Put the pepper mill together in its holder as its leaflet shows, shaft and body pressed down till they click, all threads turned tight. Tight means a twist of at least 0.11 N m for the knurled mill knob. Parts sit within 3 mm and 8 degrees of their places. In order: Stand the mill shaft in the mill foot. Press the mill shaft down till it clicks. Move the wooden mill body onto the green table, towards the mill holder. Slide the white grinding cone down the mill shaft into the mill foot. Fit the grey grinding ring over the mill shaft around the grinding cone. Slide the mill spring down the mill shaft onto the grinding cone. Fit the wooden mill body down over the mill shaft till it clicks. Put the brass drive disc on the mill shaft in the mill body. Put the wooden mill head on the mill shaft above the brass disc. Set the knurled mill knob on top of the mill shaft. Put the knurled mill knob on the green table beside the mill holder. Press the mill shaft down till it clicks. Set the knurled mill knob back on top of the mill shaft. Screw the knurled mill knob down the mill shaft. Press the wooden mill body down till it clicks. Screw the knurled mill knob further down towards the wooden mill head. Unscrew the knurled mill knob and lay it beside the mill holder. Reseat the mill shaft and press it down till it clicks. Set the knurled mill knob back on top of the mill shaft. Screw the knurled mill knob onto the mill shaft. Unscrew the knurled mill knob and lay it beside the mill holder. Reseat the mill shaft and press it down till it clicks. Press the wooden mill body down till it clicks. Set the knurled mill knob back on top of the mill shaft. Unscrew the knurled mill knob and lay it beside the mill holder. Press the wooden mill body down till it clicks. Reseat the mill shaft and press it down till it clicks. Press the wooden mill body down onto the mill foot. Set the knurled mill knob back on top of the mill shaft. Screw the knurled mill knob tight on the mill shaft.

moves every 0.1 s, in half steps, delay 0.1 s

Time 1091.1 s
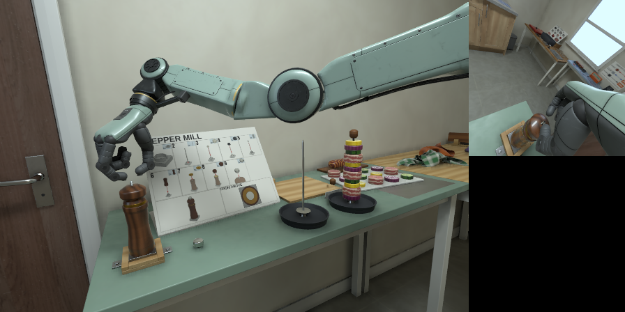C511 R440533372500600500440500420009t522535629i524575631m508552590r486548580e531495367

Rt500502500i500501500m500501500r500500499
hold
Ri499505502r500500502
hold
hold
R500506500t500502500i500498500
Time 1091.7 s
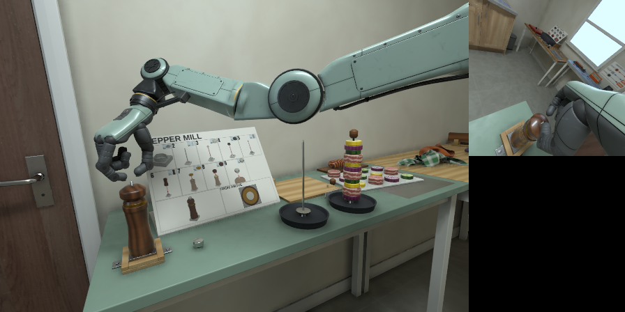C511 R440533372500600500440500420008t522538629i524575631m508553590r486548580e531495367

R500512497t500503499i500497499r500500499
R500514497t500502500i500498500r501500500
R500512500t500501499i500498499
R500512500t500504498i501496498m500499497r500500497
R500510500t500506497i501494497m500500496
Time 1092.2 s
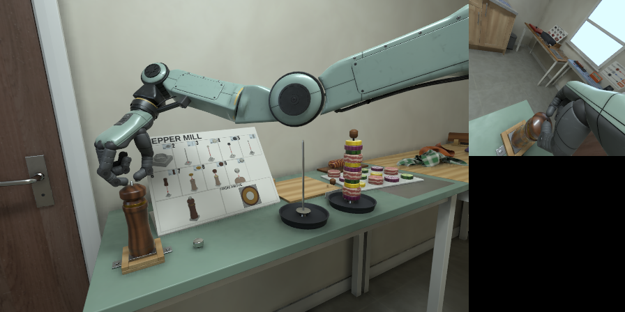C511 R440537372500600500440500420003t523541628i524572630m508553589r487548579e531497367

R500506500t500499501i500501501m500500501r499500501
R500504500
Rm500500503
R502502499
hold
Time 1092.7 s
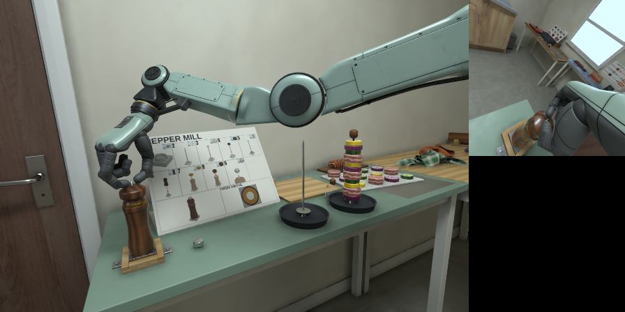C511 R440537372500600500440500420003t522540629i524572630m508552590r486548580e531497366

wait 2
Rt500505500i500498501
R500502500t500506500i500496501
hold
Rt500504500i500495500
Rt500498500i500500501
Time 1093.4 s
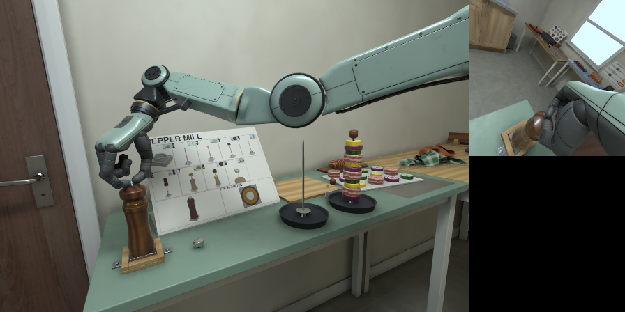C511 R440537371500600500440500420000t522545629i524569630m508552590r486548580e531497366

Rt500501499i500498499m500500499r500500499
Rt500502498i500497498m500500496r500500496
hold
Rt500503499i500498499m500500496r500500496
Rm500500496r500500497
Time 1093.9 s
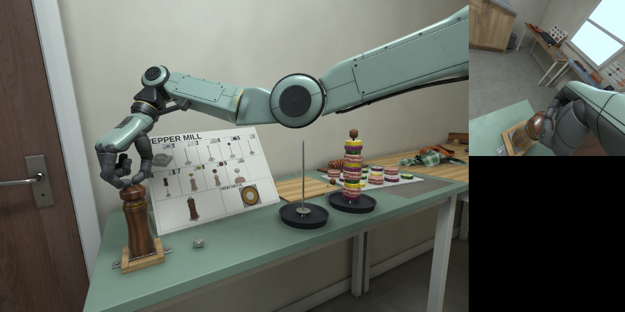C511 R440538372500600500440500420000t522545628i525566629m508553586r486548576e532497366

Ri500499500m500500496r500500497
Rt500501500m500500496r500501497
Rm500500498
hold
Rm500500501
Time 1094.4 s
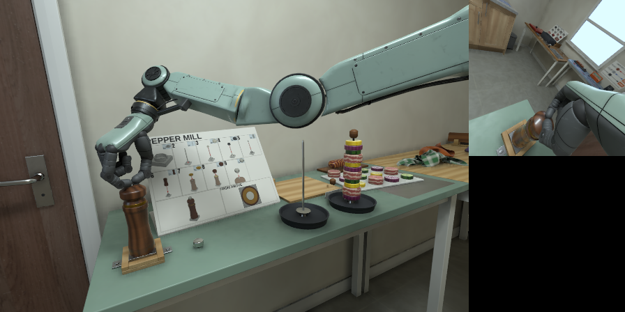C511 R440537372500600500440500420000t522545628i525567630m508553582r486549572e532497366

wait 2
R500500500t500503498i500497499
Rt501504498m500501497r500501498
R500498500m500500497r500501497
Rm500500496
R500496500m500501497r500501498
R500494500i501496499r500501498
R500492500t500503499
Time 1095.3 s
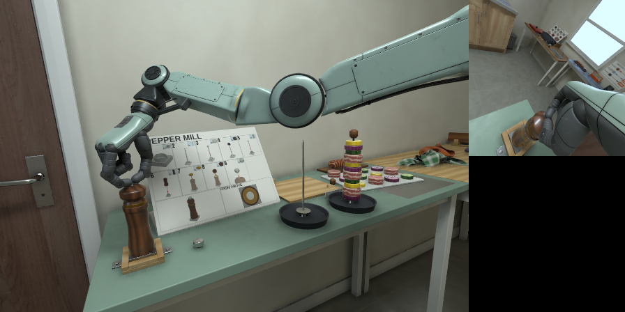C511 R440537372500600500440500420000t523546628i525566630m508554577r486551569e532497366

R500492500
R500494500
R500496500
hold
R500498500
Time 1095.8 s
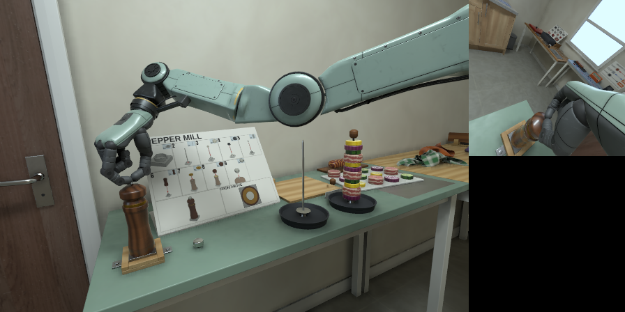C511 R440536372500600500440500420000t522546628i525566631m508554576r486551568e531497367

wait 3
R500502500
R501504502
R501504502
R501504502
R500506500
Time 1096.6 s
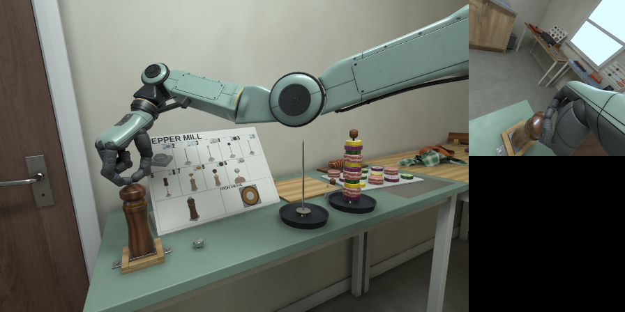C511 R440536372500600500440500420000t522546628i525566631m508554576r486551568e531497367

R500506500
hold
R500502500
R500504500
hold
Rt501505498i501495497m500500499
Rt501506498i501494497
Rt501507497i501493496
Rt501508497i501492496
